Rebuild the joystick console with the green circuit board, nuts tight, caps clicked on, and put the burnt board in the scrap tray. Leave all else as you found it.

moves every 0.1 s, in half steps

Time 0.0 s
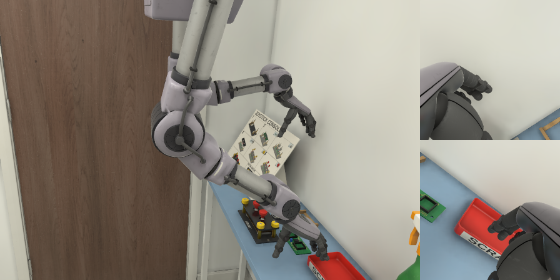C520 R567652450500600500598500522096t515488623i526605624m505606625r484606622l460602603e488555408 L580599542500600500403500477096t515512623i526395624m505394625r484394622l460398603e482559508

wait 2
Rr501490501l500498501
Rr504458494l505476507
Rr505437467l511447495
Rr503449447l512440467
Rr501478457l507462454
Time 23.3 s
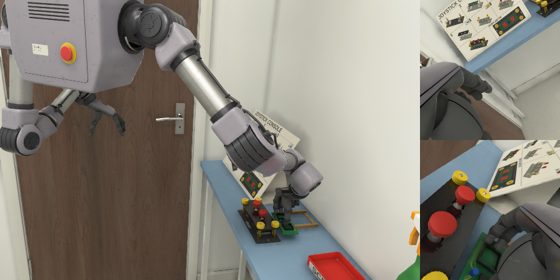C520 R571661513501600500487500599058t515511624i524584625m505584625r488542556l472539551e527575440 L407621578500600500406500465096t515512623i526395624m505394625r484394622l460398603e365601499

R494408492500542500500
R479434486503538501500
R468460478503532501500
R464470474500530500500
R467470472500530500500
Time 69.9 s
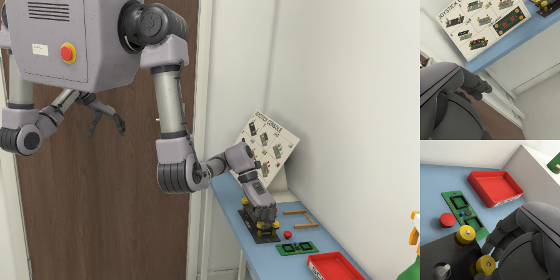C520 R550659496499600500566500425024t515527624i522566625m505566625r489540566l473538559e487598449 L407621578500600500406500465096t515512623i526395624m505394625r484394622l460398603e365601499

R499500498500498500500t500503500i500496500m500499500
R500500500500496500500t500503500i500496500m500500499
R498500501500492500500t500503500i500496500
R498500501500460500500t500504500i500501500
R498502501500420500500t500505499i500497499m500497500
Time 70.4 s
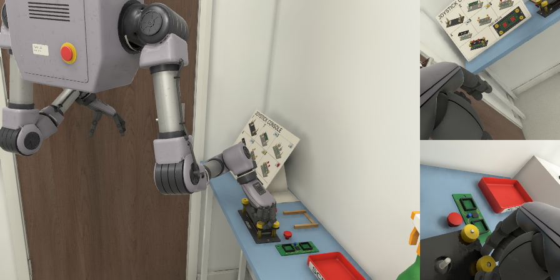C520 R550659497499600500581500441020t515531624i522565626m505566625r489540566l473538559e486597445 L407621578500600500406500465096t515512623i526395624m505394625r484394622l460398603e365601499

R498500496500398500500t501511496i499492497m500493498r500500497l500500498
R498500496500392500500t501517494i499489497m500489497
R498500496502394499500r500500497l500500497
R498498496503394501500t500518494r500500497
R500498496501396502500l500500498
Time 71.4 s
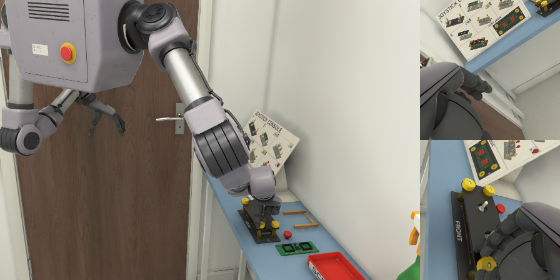C520 R549659496501600500533500594016t516532624i522562625m505564625r488541558l473538553e510567412 L407621578500600500406500465096t515512623i526395624m505394625r484394622l460398603e365601499

R505500497500434500500m500491496r500501498l500501498
R505500497498440501500
R505500497498442501500
R505500497498440501500t499517494r500501499l500501499
R505498497498432501500
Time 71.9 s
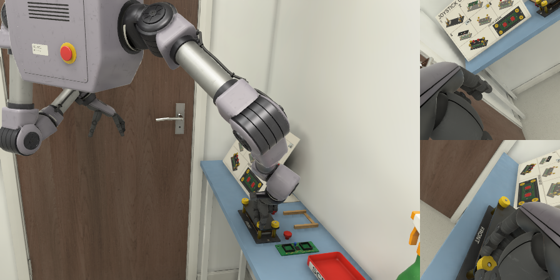C520 R549659495501600499477501597016t516532624i522562625m505564625r488542556l472539551e528556418 L407621578500600500406500465096t515512623i526395624m505394625r484394622l460398603e365601499

R504498500499420503500
R505498502501414502500
R505498502501414502500
R505498502498414501500
R505498504498412501500
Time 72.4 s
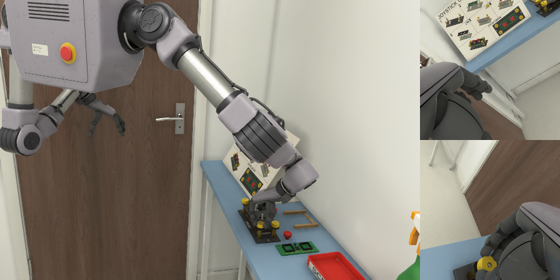C520 R550659495501600500414500551016t515532624i522562625m505564625r488543555l472540551e531565431 L407621577500600500406500465096t515512623i526395624m505394625r484394622l460398603e366601499

R505498504498436501500
R503498505500470500500
R502498504500492500500
hold
Rt500516495i500493498l500501500
Rt500508498i500496499m500496499
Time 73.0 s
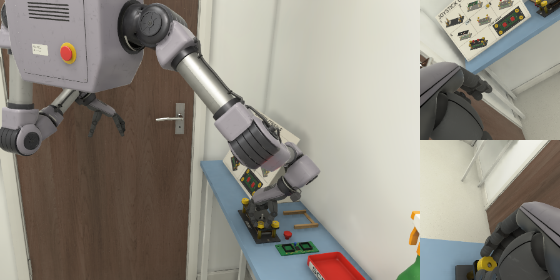C520 R550659495500600500405500532016t515532624i522562625m505564625r488543555l472540551e529572437 L407621577500600500406500465096t515512623i526395624m505394625r484394622l460398603e365601499

R500498504500502500500t501500500i500501500m500500501l500499500
Rt500499500m500501500l500499500
R502500504500504500500i500501500
R502500504500530500500t499500500i500501500m500501499
R499500503500572500500t499499500i500501500m500502500
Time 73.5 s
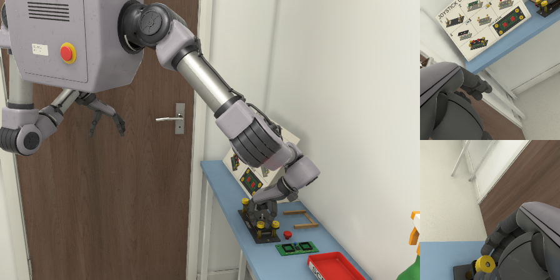C520 R550659495500600500412500548021t516529624i522565625m505566625r488543555l472539551e530570435 L407621578500600500406500465096t515512623i526395624m505394625r484394622l460398603e365601499

R498500501500598500500t499497500i500503500m500504500
R499500498502606499500t500497499i500503499m500502500
R499500498502596499500
R497500499502580499500t500499500i500502500r500499502l500500502
R498500501502568499500t500499501r500499505l500499504
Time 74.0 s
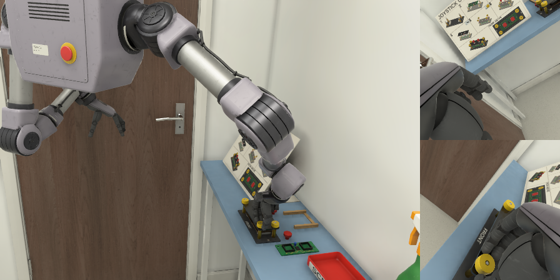C520 R550659495500600499479501598028t515526624i522568625m505568625r488542556l472539552e531555421 L407621578500600500406500465096t515512623i526395624m505394625r484394622l460398603e365601499

R496500502502562499500t500499501i500501501m500501500r500499505l501498505
R496500502502560499500i500501500r500499505l500499505
R496500502502560499500t500499500r500499505l500499504
R498502501501564497500r500499505l500500503
R498502501499566498500
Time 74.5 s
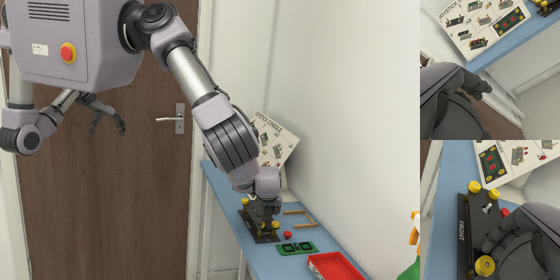C520 R550659496499600499536501593030t515524624i522569625m505569625r489540565l473538559e514564413 L407621578500600500406500465096t515512623i526395624m505394625r484394622l460398603e365601499

R498502501499572498500l500500501
R501502502501586497500
R501502502501600497500
R502500504499608498500
R502500504499610498500
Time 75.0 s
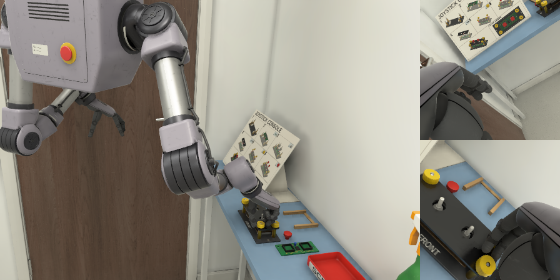C520 R550659496499600500594501533030t515524624i522569625m505569625r489540566l473538559e494580417 L407621578500600500406500465096t515512623i526395624m505394625r484394622l460398603e365601499

R501500502498606496500
R501500502497610499500
R501500502497606499500
R503500501497600499500
R500500500496562500500
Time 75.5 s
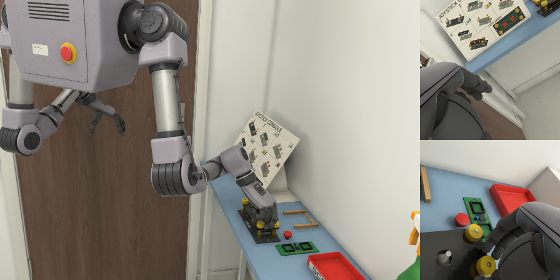C520 R550659497500600502582501442030t515524624i522569625m505569625r489540566l473538559e485596441 L407621578500600500406500465096t515512623i526395624m505394625r484394622l460398603e366601499

R500500500496524500500
hold
hold
Rt500501500i500499500m500499500
R500500500500498500500t500505500i500496500m500496500
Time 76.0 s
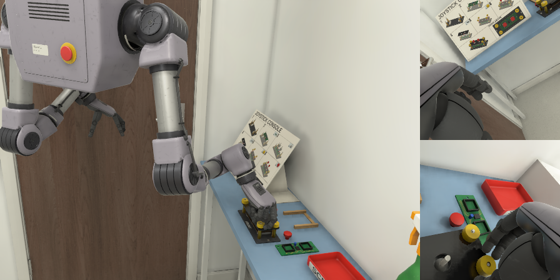C520 R550659496500600500579500439029t515525624i522569625m505569625r489540566l473538559e485597444 L407621578500600500406500465096t515512623i526395624m505394625r484394622l460398603e365601499

R499500498
R499500498500498500500t500504500i500496500m500496500
R500500500500498500500t500504500i500496500m500496500
R500500500500496500500i500496500m500495500
R500500500500490500500t500499500i500501500m500499500
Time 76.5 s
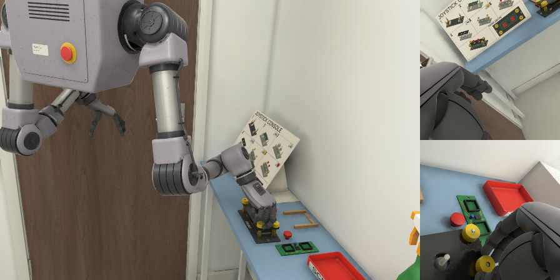C520 R550659496500600500581500441019t515530625i522564625m505564626r489540566l473538559e485597443 L407621578500600500406500465096t515512623i526395624m505394625r484394622l460398603e365601499

R500500500500452500500t501507498i500498499m500497498r500500499l500500499
R498500501500412500500t501515495i500494498m500494497r500500497l500500498
R497500499500394500500t502518495i499492498m500492497l500500497
R499500498500388500500t501518494i499491497m500491496r500500497
R499500498503390501500r500500497l500500498
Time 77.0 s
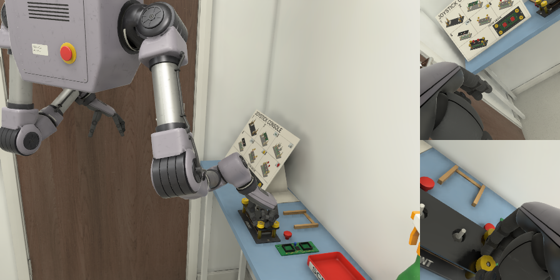C520 R550659496500600499597500523017t515531624i522563625m505564625r489540562l473538556e487587424 L407621578500600500406500465096t515512623i526395624m505394625r484394622l460398603e365601499

R499500498503392501500m500492497l500500498
R499498498501390502500r500500497l500500498
R499498498501394502500
R501500497503408501500r500501497l500501498
R502500499503422501500
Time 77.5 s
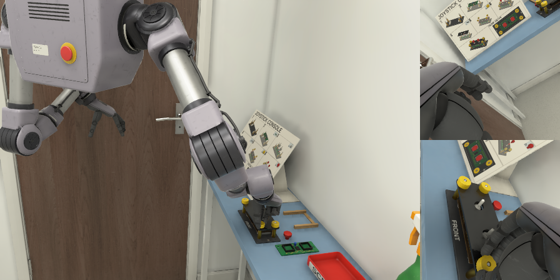C520 R549659496501600500539500592017t515532624i522563625m505564625r488541558l473538553e508568412 L407621577500600500406500465096t515512623i526395624m505394625r484394622l460398603e365601499

R502500499501434502500
R504500498499438503500m500491496r500501499l500501498
R502500499499440503500
R502498499498440501500
R502498499498438501500
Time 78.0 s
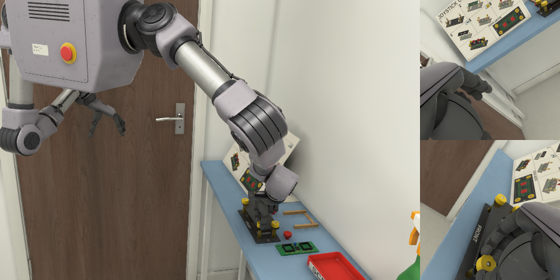C520 R550659495501600499482501598017t515532624i522563624m505564625r488542557l472539551e527556418 L407621578500600500406500465096t515512623i526395624m505394625r484394622l460398603e365601499

R502498499499428503500
R503496501499420503500
R501496502501414502500
R501496502499414503500
R503496501499410503500
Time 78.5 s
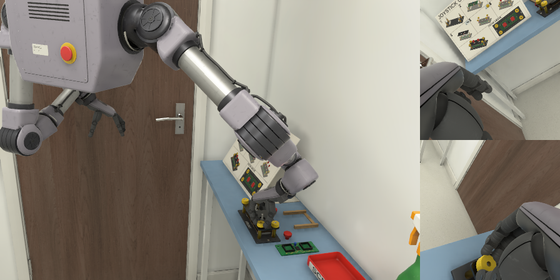C520 R550658495501600501419500558017t515532624i522563625m505564625r488542557l472539551e531563429 L407621578500600500406500465096t515512623i526395624m505394625r484394622l460398603e366601499

R501496502499420503500
R500498500498454501500
hold
R500500500498498501500
hold
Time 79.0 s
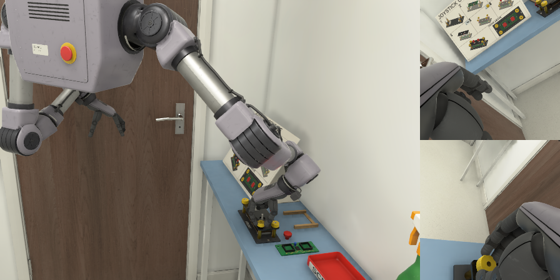C520 R550658495500600501405500532017t515532624i522563625m505564625r488542557l472539551e530571436 L407621578500600500406500465096t515512623i526395624m505394625r484394622l460398603e365601499

hold
R498484501
R504470503
R526466516500508500500
R553474533500520500500
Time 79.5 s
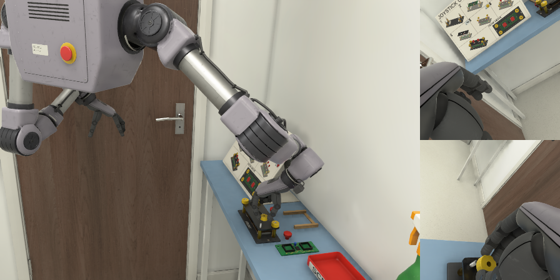C520 R554652497500600500407500536017t515532624i522563624m505564625r488542557l472539551e533567436 L407621577500600500406500465096t515512623i526395624m505394625r484394622l460398603e365601499

R580490546500534500500
R594510555500544500500
R581540548500544500500
R560564537500540500500
R532574522499532498500
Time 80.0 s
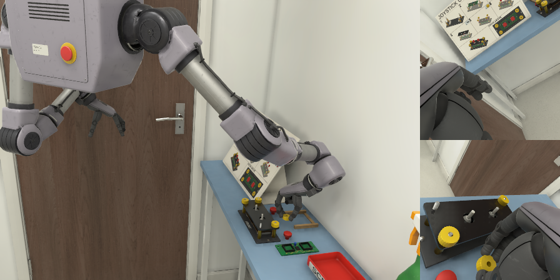C520 R574661509499600501427499568017t515532624i522563624m505564625r488542557l472539551e534575457 L407621578500600500406500465096t515512623i526395624m505394625r484394622l460398603e366601499

R511568508499520498500
R504554498499510498500
R500536500
R500518500
R500506500499500498500
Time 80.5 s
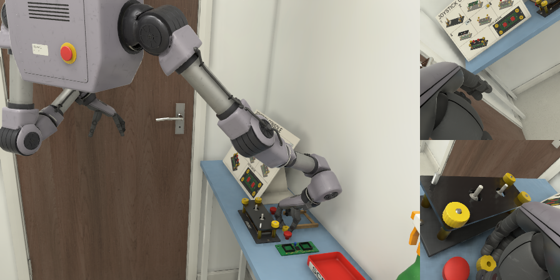C520 R575671510500600500431499573017t515532624i522563624m505564625r488542557l472539551e532579470 L407621578500600500406500465096t515512623i526395624m505394625r484394622l460398603e365601499

hold
hold
Rt502513496i500494498m500493497r500501499l500501500
Rt501504499i500498499m500498499r500500499
Rt500499500i500501500m500501500r500499500l500499500
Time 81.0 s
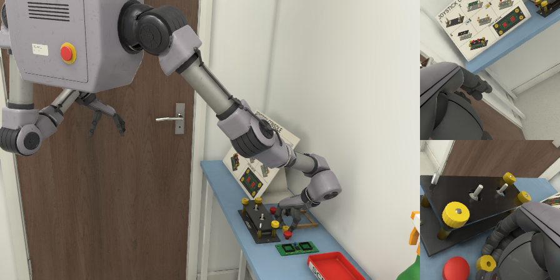C520 R575671510500600500431500573018t515531624i522564624m505565625r488543556l472540551e532579469 L407621578500600500406500465096t515512623i526395624m505394625r484394622l460398603e365601499

Rr500499501l500499500
Ri500501500m500501500
Rt500499500i500501500m500501500
Rt500497500i500503500m500503500
Rt500496500i500504500m500504500
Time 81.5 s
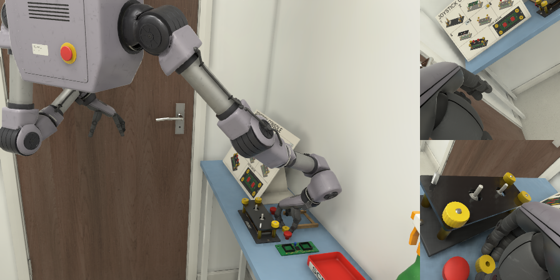C520 R575671510500600500431500573024t515528624i522567625m505568625r488542557l473539551e532579469 L407621578500600500406500465096t515512623i526395624m505394625r484394622l460398603e365601499

Ri500503500m500502500r500500501l500500501
Rt500497500m500501500r500499505l500499504
R500498500r500498506l500498505
R500486500r500499506l500499505
R502474499500506500500i500501500r500500504l500500504
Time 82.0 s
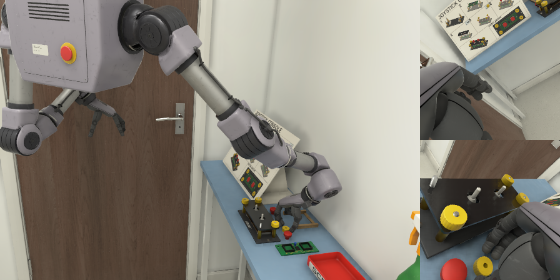C520 R575669510500600500432500573029t515525624i522569625m505569625r489540563l473537557e532579467 L407621578500600500406500465096t515512623i526395624m505394625r484394622l460398603e365601499

R503470496499530498500i500501501r500500503l500500503
R501470497500556500500
R496472497501568502500l500500501
R495476498502570499500
R495480498502570499500
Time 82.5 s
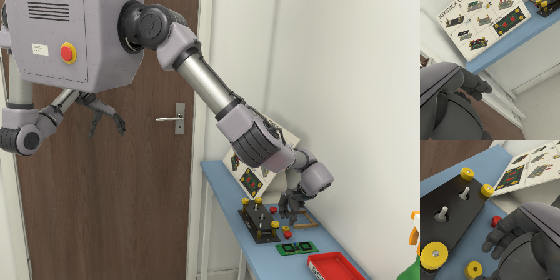C520 R574662509500600499480502598030t515525624i523570626m505569625r489540566l473538559e531573442 L407621578501600500406500465096t515512623i526395624m505394625r484394622l460398603e365601499

R495482496502570499500
R496482497502568499500
R495484498502564499500
R495486498502564499500
R494486497502564499500
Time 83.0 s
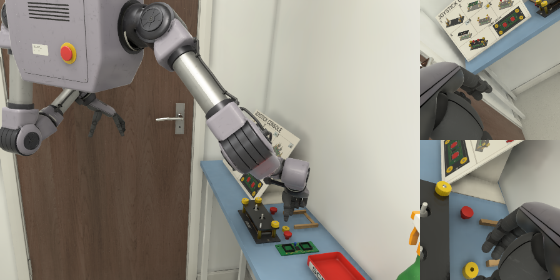C520 R573657508499600499541501591030t515525624i523570626m505569625r489540566l473538559e523571428 L407621578500600500406500465096t515512623i526395624m505394625r484394622l460398603e365601499

R493486495503564496500
R493488495501568497500
R492490493501572497500
R492490493501572497500
R491492491499572498500
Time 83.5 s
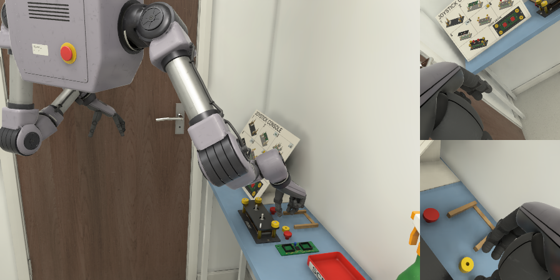C520 R570654506499600500588500548030t515525624i523570626m505569625r489540566l473538559e512578426 L407621578500600500406500465096t515512623i526395624m505394625r484394622l460398603e365601499

R490494489499570498500
R488494490499570498500
R487496489500570500500
R487496489498570501500
R485498488497570499500
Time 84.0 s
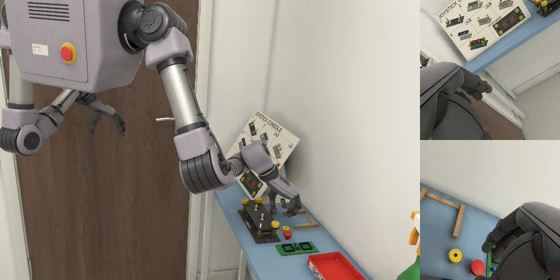C520 R567652503500600501599501485030t515525624i523570626m505569625r489540566l473538559e502589435 L407621578500600500406500465096t515512623i526395624m505394625r484394622l460398603e365601499

R485500488497570499500
R484502486498572501500
R484506486498572501500
R484514486498570501500
R486526491496552502500
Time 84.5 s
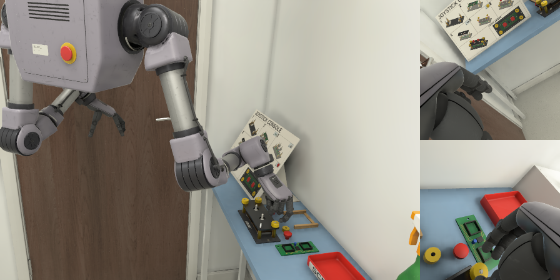C520 R563654499500600501570501428030t515525624i523570626m505569625r489540566l473538559e498596449 L407621578500600500406500465096t515512623i526395624m505394625r484394622l460398603e365601499

R494538497
R497534499498506501500
hold
hold
hold
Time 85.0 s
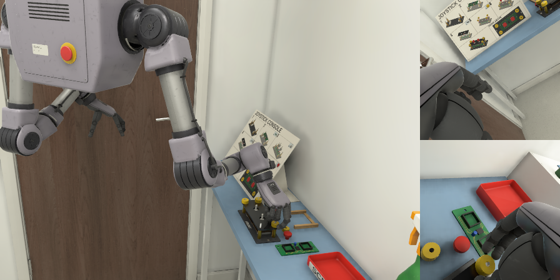C520 R562659499500600500565500424030t515525624i523570626m505569625r489540566l473538559e497597453 L407621578500600500406500465096t515512623i526395624m505394625r484394622l460398603e365601499

hold
Rt500501501i500497500m500499501
R500502500499498498500t500504501i499494500m500496501
Rm500495500
R500500500500498500500t500506500i499494500m500494500
R502500499500496500500t500506499i500498499m500494499
Rt500506499i500499499m500499499
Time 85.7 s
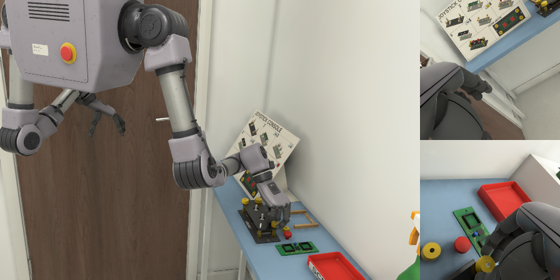C520 R563660499500600500567500426020t515529625i522564626m505564626r489540566l473538559e496597453 L407621577500600500406500465096t515512623i526395624m505394625r484394622l460398603e365601499

R498500501500488500500t501507498i500496499m500497498
R498500501500450500500t501514496i499491498m500494497r500500498l500500498
R499500498500412500500t502519494i499487497m500489496r500500497
R499500498500392500500t502519494m500489496l500500497
R499500498500392500500t501519493r500500497
